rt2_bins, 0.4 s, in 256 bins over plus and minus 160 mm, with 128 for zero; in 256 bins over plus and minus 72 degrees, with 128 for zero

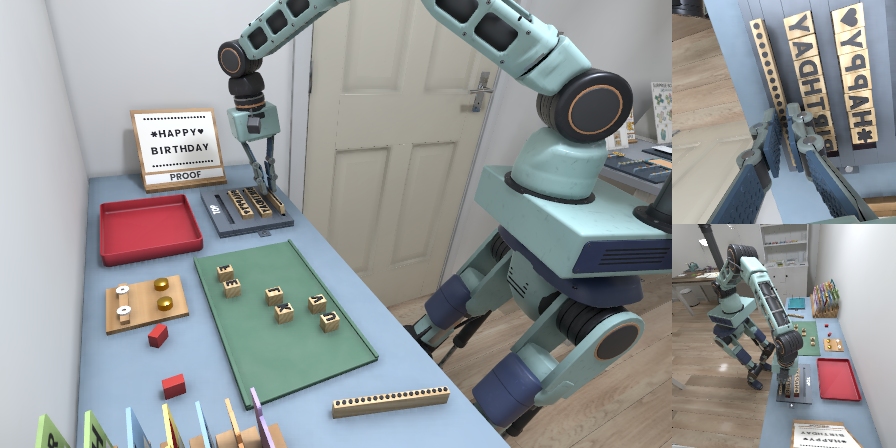R 515 -300 54, -19 -2 -98, 94 29 -18, 9. Base. Camera 546 547 427, -21 -85 -48, -98 19 9

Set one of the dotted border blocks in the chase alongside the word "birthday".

0 124 126 127 132 115 127 255 128 128 128
